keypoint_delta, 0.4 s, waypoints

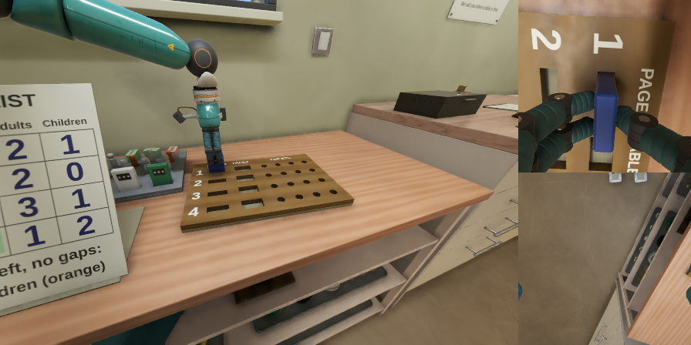R 284 -233 -82, 0 100 0, -70 0 72, 126, tips 0 -75 146, 12 74 147, -12 74 147. L -125 213 449, 1 100 -1, -22 1 98, 11, tips 0 14 144, 12 -13 146, -12 -13 146. Base. Head 46 30. Camera 1060, 0 51 86, 100 0 0

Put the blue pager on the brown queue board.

R500500500 L500503500501500496499500504t500499499i500500499m500500500 B500500500
